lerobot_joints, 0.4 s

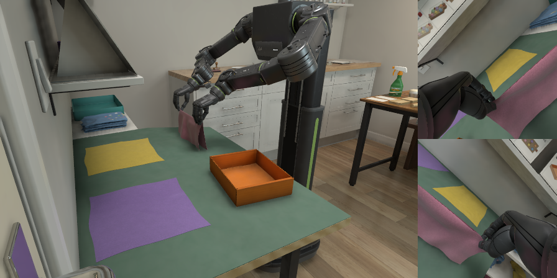R joints 46 42 -79 113 4 -69 79, 514 -117 120, 23 1 -97, 97 4 23, 0, tips 14 30 103, 17 42 105, 3 38 105, -11 38 102, -23 40 92. L joints 63 39 -99 112 7 -72 95, 512 100 121, 23 0 -97, -97 0 -23, 0, tips 14 -28 104, 18 -40 105, 4 -37 105, -10 -38 103, -23 -40 92. Torso joints 799. Base. Camera 876 1014 435, -38 -85 -37, -91 41 -1
{"right_j1.pos": 46.3, "right_j2.pos": 42.4, "right_j3.pos": -78.6, "right_j4.pos": 113.1, "right_j5.pos": 3.8, "right_j6.pos": -69.1, "right_j7.pos": 79.0, "right_grip.pos": 0, "right_thumb_x.pos": 14.4, "right_thumb_y.pos": 29.5, "right_thumb_z.pos": 103.3, "right_index_x.pos": 16.6, "right_index_y.pos": 42.5, "right_index_z.pos": 104.8, "right_middle_x.pos": 2.6, "right_middle_y.pos": 38.1, "right_middle_z.pos": 105.0, "right_ring_x.pos": -10.9, "right_ring_y.pos": 38.0, "right_ring_z.pos": 101.9, "right_little_x.pos": -22.8, "right_little_y.pos": 39.7, "right_little_z.pos": 91.8, "left_j1.pos": 63.1, "left_j2.pos": 39.0, "left_j3.pos": -98.9, "left_j4.pos": 112.5, "left_j5.pos": 7.2, "left_j6.pos": -72.5, "left_j7.pos": 94.8, "left_grip.pos": 0, "left_thumb_x.pos": 13.6, "left_thumb_y.pos": -28.0, "left_thumb_z.pos": 103.6, "left_index_x.pos": 17.9, "left_index_y.pos": -40.4, "left_index_z.pos": 105.0, "left_middle_x.pos": 4.0, "left_middle_y.pos": -37.3, "left_middle_z.pos": 105.0, "left_ring_x.pos": -10.4, "left_ring_y.pos": -37.8, "left_ring_z.pos": 102.5, "left_little_x.pos": -22.8, "left_little_y.pos": -39.8, "left_little_z.pos": 92.1, "t1.pos": 799.1, "forward.pos": 0.0, "left.pos": 0.0, "turn_left.pos": 0.0}

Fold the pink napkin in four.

{"right_j1.pos": 40.9, "right_j2.pos": 43.5, "right_j3.pos": -80.6, "right_j4.pos": 115.7, "right_j5.pos": -5.6, "right_j6.pos": -69.7, "right_j7.pos": 83.6, "right_grip.pos": 0, "right_thumb_x.pos": 17.0, "right_thumb_y.pos": 57.0, "right_thumb_z.pos": 90.0, "right_index_x.pos": 16.4, "right_index_y.pos": 26.6, "right_index_z.pos": 96.9, "right_middle_x.pos": 4.8, "right_middle_y.pos": 29.2, "right_middle_z.pos": 99.8, "right_ring_x.pos": -10.9, "right_ring_y.pos": 38.0, "right_ring_z.pos": 101.9, "right_little_x.pos": -22.8, "right_little_y.pos": 39.6, "right_little_z.pos": 91.8, "left_j1.pos": 58.7, "left_j2.pos": 39.5, "left_j3.pos": -101.5, "left_j4.pos": 115.1, "left_j5.pos": -1.3, "left_j6.pos": -75.3, "left_j7.pos": 99.2, "left_grip.pos": 0, "left_thumb_x.pos": 16.4, "left_thumb_y.pos": -57.2, "left_thumb_z.pos": 89.5, "left_index_x.pos": 15.3, "left_index_y.pos": -22.5, "left_index_z.pos": 95.6, "left_middle_x.pos": 4.4, "left_middle_y.pos": -29.4, "left_middle_z.pos": 100.2, "left_ring_x.pos": -10.4, "left_ring_y.pos": -38.4, "left_ring_z.pos": 102.0, "left_little_x.pos": -22.9, "left_little_y.pos": -40.3, "left_little_z.pos": 92.0, "t1.pos": 800.0, "forward.pos": 0.0, "left.pos": 0.1, "turn_left.pos": 0.0}
